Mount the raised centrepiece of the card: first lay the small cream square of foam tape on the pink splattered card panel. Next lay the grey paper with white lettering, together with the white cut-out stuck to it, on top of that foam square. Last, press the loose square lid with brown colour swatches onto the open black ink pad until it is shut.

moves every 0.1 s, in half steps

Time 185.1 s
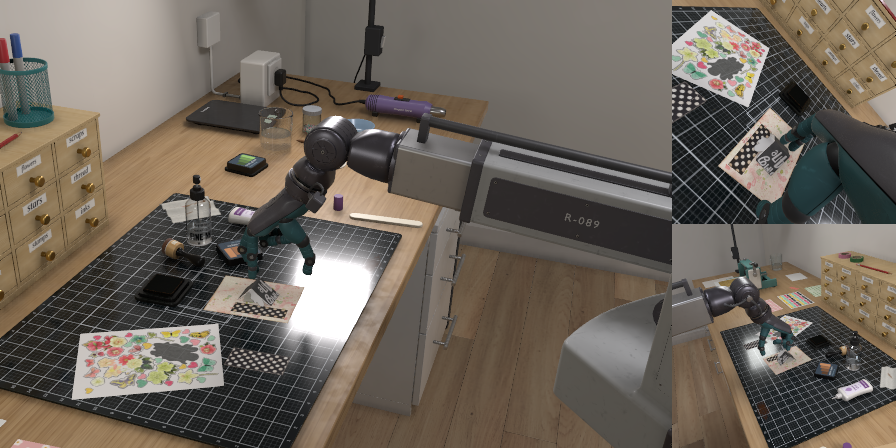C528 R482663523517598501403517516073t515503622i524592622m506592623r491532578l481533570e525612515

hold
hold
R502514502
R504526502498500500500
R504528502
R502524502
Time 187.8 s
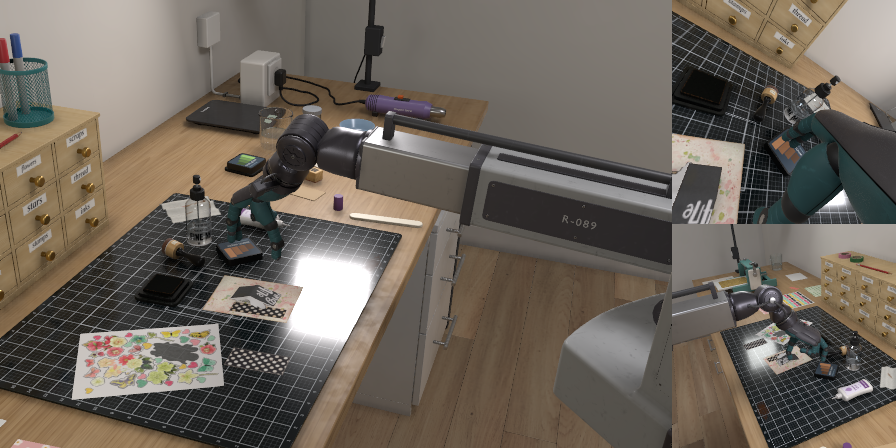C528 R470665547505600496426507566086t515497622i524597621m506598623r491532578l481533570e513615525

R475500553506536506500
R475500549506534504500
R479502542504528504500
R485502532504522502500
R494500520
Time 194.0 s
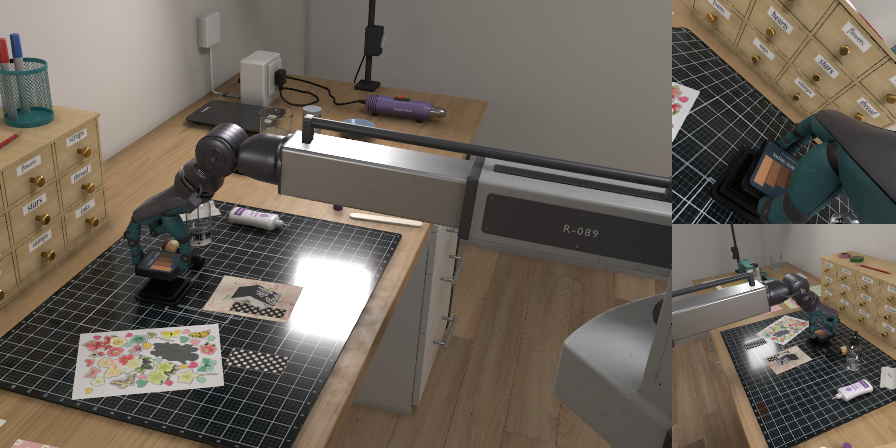C528 R433666531499600501403499526062t514507623i524583623m507584623r492528564l483531556e485617520

R513514474510506504500t502516498i498484499
R510514478508506504500
R506514486
R504514498502500500500
R502512502
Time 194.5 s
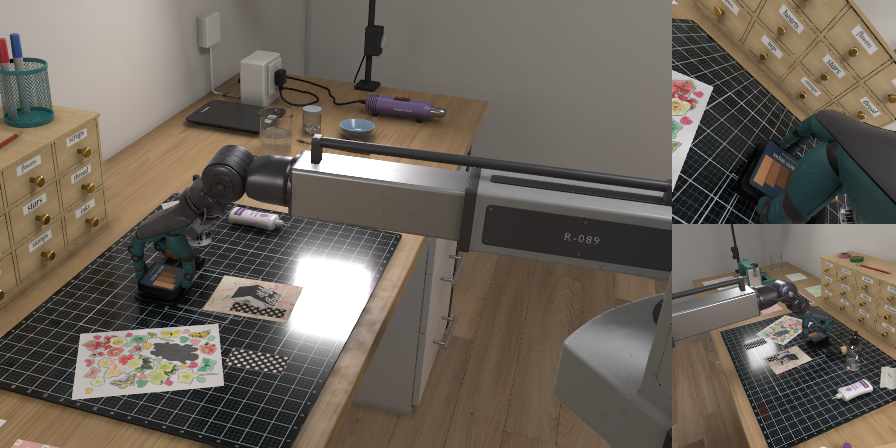C528 R435670526497600507404495529062t515507623i524583623m507584623r492528564l483531556e489622513

R500510502
R498506504
R498502508
R498500510498500500500
R498500510496500498500
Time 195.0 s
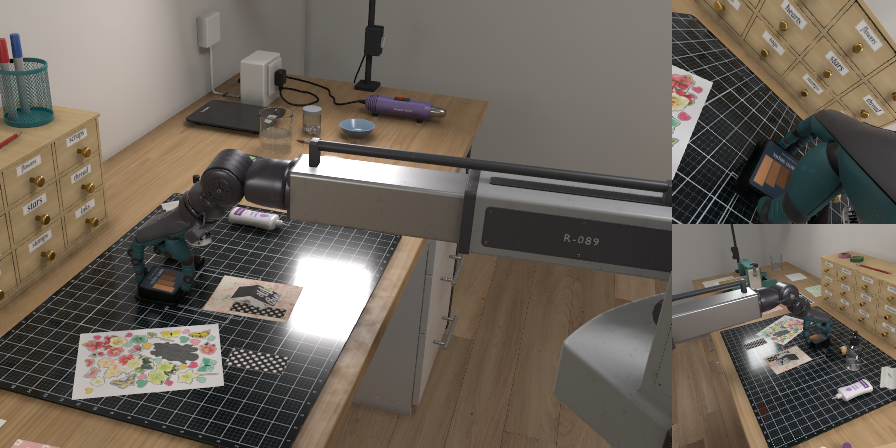C528 R434671527497600507404495529062t515507623i524583623m507584623r492528564l483531556e488623514

R498500508494500496500
R498502506492500496500
R498502506492500496500
R498502506492500496500
hold
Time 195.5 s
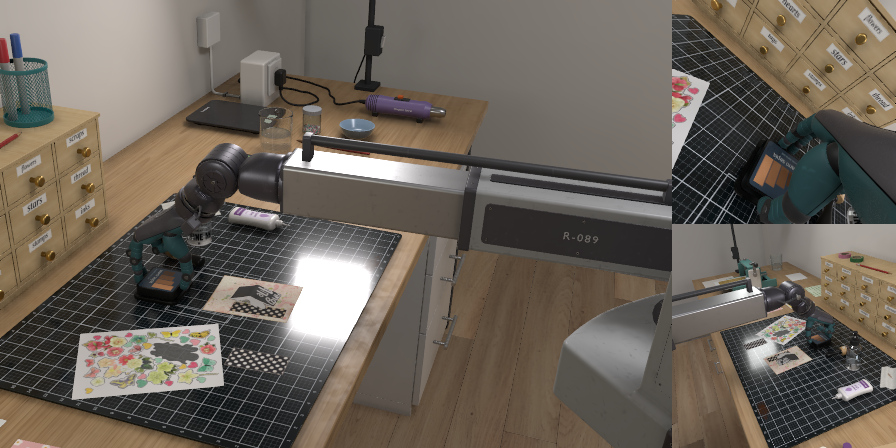C528 R434672528501600500404501529062t515507623i524583623m507584623r492528564l483531556e485622518

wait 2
Rt501508500i500492500m500497500
Rt500501500i501500500m500501500r500500501
Rt500499500i500501500r500500501
Rm500501500r500500499
Rt500499500i499501500m500501500r500500499
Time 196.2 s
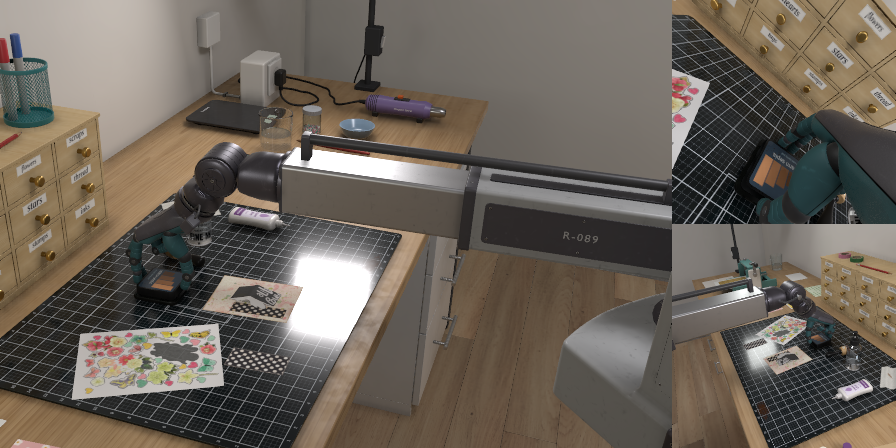C528 R433672528501600500404501529065t515505623i524585623m507586623r493528565l483531557e485622518

Rm500501500
Rt500497500i500503500m500503500
hold
Rt500500499i500503500r500500503l500500503
Rt500502499r499500503l499500508
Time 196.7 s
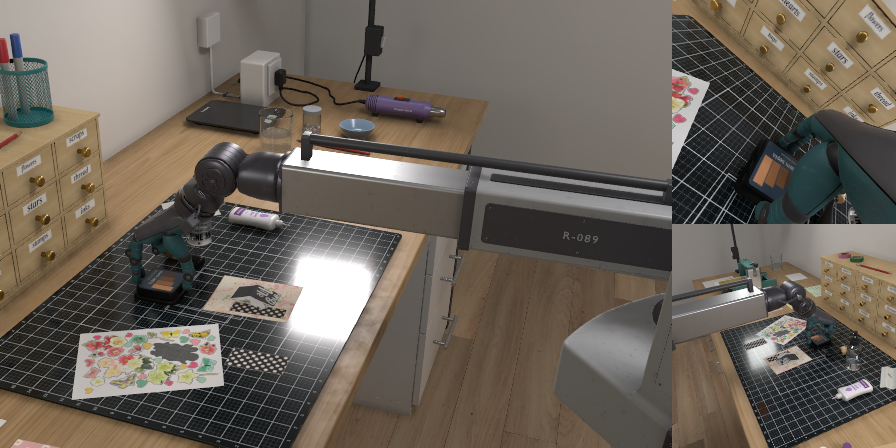C528 R433672528501600500404501529071t515502623i524588623m507588623r493528565l483531557e485622518

R502492502t500503499r499502509l499500506
R502480502500500502500t500502500l499501509
R500476502r500501504l500501506
R500486502t500501500r499501505l500502506
Rl500501503
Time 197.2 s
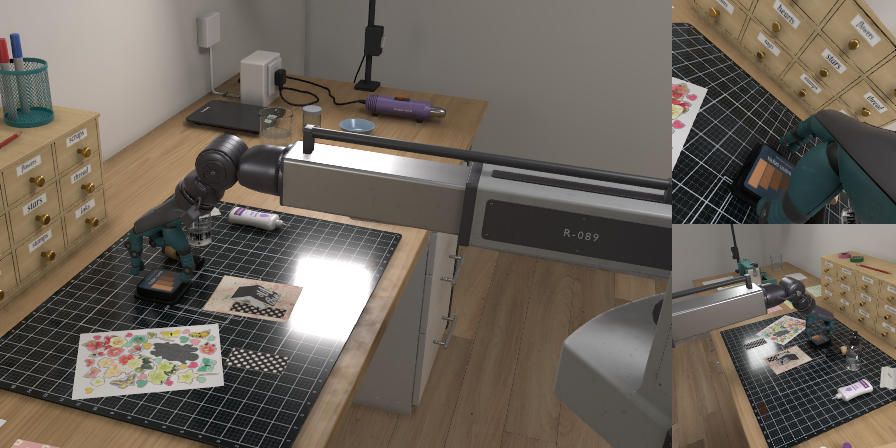C528 R434669528500600500404500529069t515505622i524589623m507589623r492530575l482531568e486619518

hold
Rr500501501l500500502
Rt500503500i500498500m500496500
Rt500506500i500495500m500493500
Rt500510500i500492500m500490500
Rt500510500i500490500m500489500
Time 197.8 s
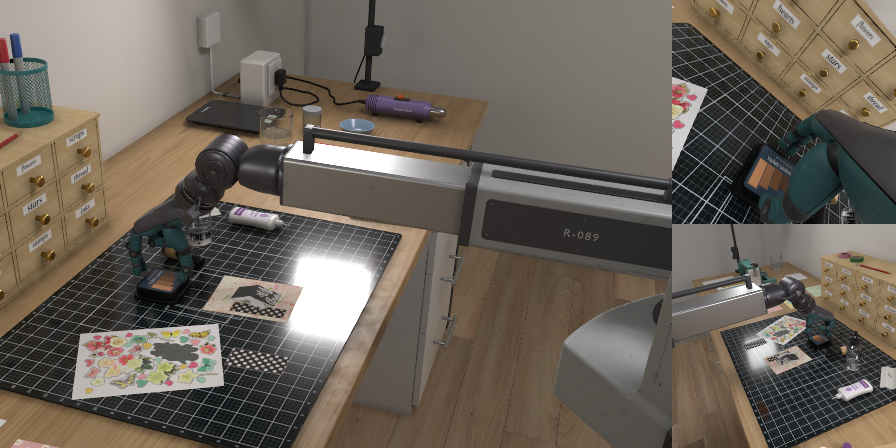C528 R434669528500600500404500529057t515511622i524584623m507582623r491532578l481532570e486619518

Rt500508500i500489500m500493500
Rt500505500i500495500m500495500
Rt500505500i500495500m500496500
Rt500495500i500498500m500499500
Rt500504499i499493500m499494499r500499498l501500499
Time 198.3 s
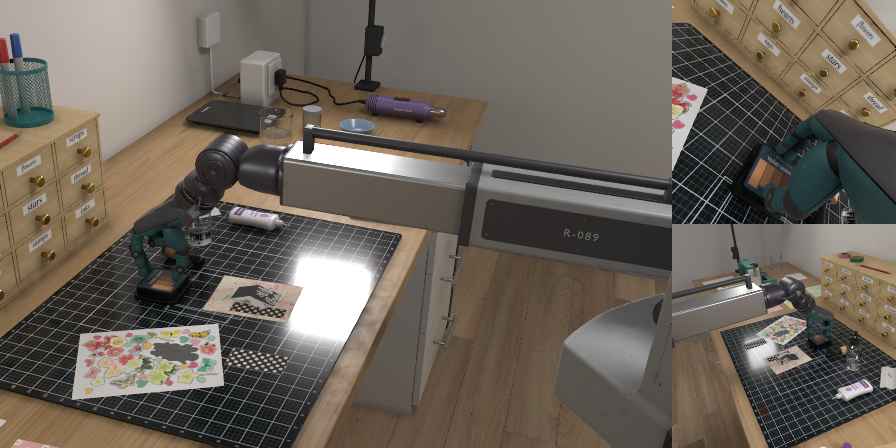C528 R434669528500600500404500529039t515520622i524574623m507573623r491532578l481532570e486619518

Rt500499500i500499500m500499500r500500499l501501500
Rt500502500
Rt500503500
Rt500510498i500495499m500496499r500499498l501500499
Rt500501500i500499500m500501500r500499500l500500501
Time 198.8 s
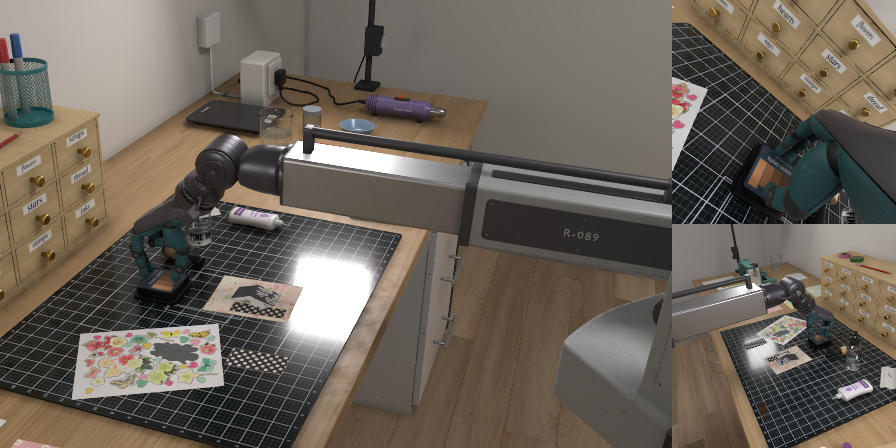C528 R434669528500600500404500529033t515523622i524571623m507571623r491532578l482532570e486619518

Rt500500501i500501500m500501500
Rr500500501
Rt500499500
hold
R502500500
R504504496
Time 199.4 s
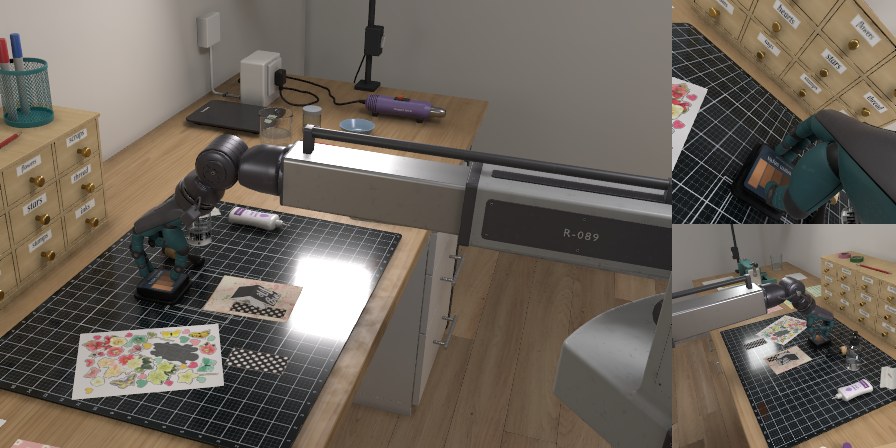C528 R434669528500600500404500529034t515523622i524572623m507572623r491531579l481532571e486619518

R504504496
R502502498
hold
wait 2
R502502502
R502508502
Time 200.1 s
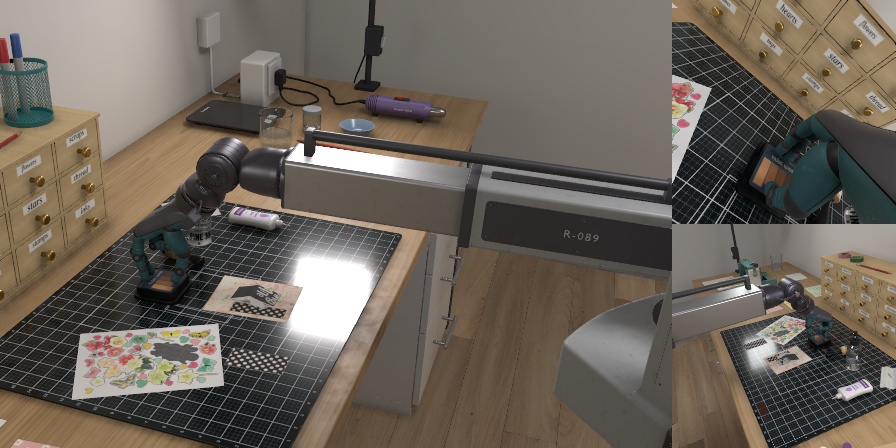C528 R434670527500600500404500529034t515523622i524572623m507572623r491531579l481532571e486620517

R502512502
R500516502
R500520502
R502522502r500500499
R502524502t500506500i500498500m500499501r500500498l501500499
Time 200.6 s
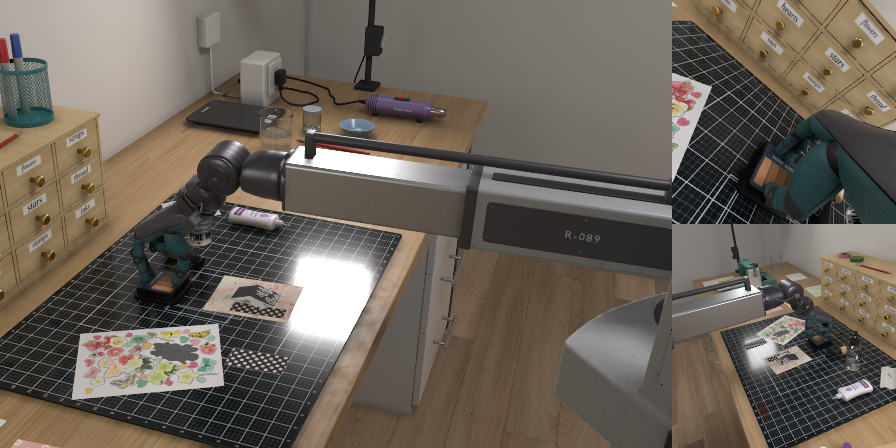C528 R434670527500600500404500529035t515522621i524572623m506571622r491531579l481532571e486621517

R502524502t501510498i499495499m500497499r500499496l502499496
Rt501515497i499493499m500494499r500499496
Rt501514497m500495499r500499496l502499496
R500524502t501514497m499494499r500499496l502499496
Rt500507499r500499496l501499496
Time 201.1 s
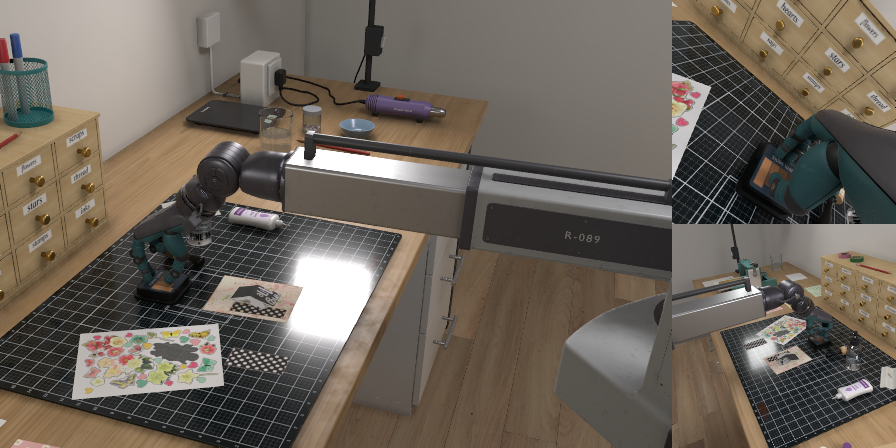C528 R433671527499600500404499529018t516535619i523565622m506569621r492530574l483531565e486622517

Rt499489503i501507501m500503502r500501503l499501503
R502494502t499485503i501512501m500507502r500501503l499501505
R504482502t499481503i502517501m500512502
R502462502t499481501i501515500m500514501r500501502
R502436502498500498500t500486500i500510500m500511500l500501502
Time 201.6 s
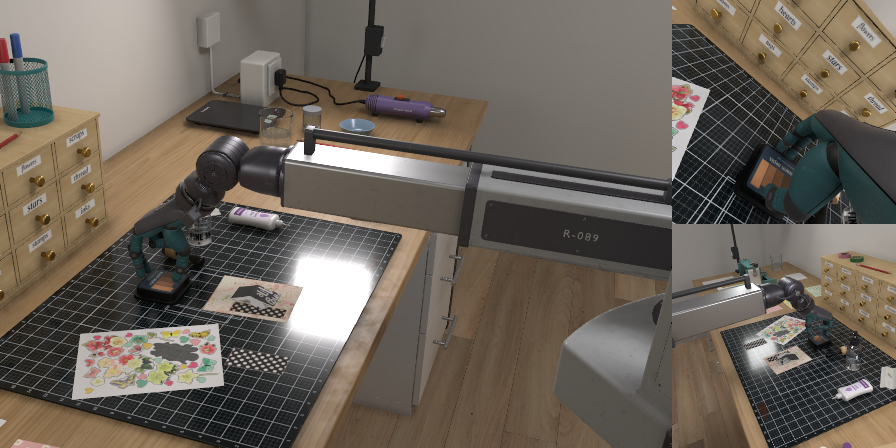C528 R434667527500600500404500529048t515518622i524580623m506580623r492531577l482531568e486618517

R500426502t500491500i500506500l500501502
R500438502500500498500l500501502
R500460502i500501500
hold
Rl500500501
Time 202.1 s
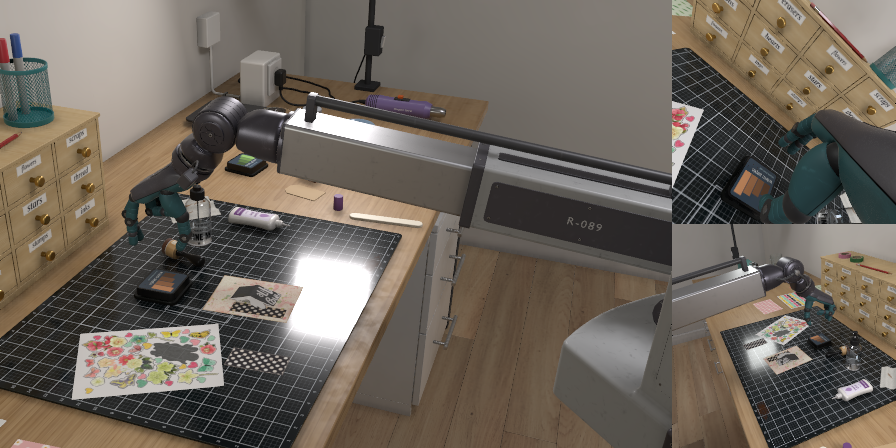C528 R434654527501600500404501529062t515509622i524586623m506586623r492532578l482532570e485606517

hold
hold
R502498502
hold
hold
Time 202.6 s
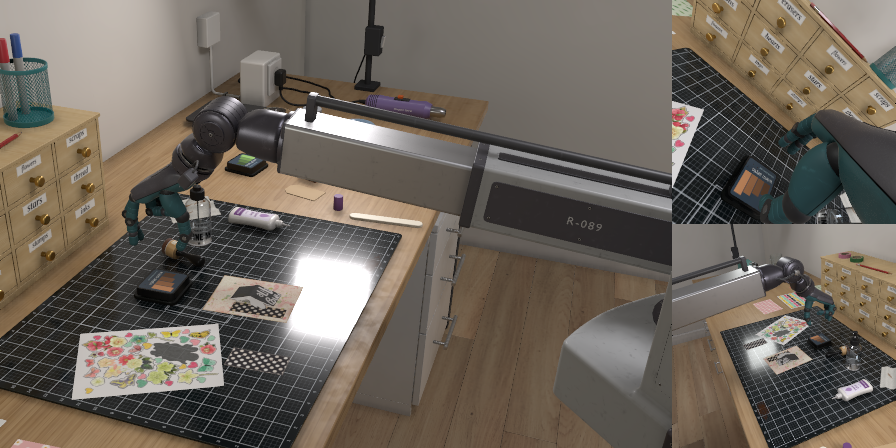C528 R434654527501600500404501529062t515509622i524586623m506586623r492532578l482532570e485606517

hold
hold
hold
hold
hold
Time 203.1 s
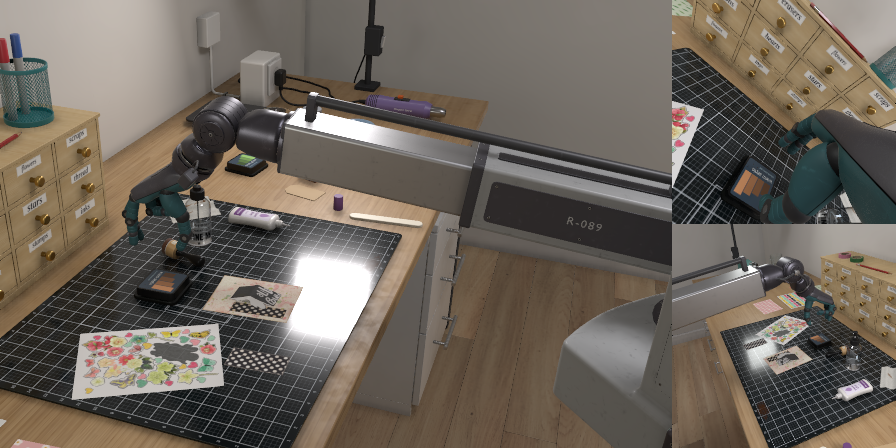C528 R434654527501600500404501529062t515509622i524586623m506586623r492532578l482532570e485606517

done
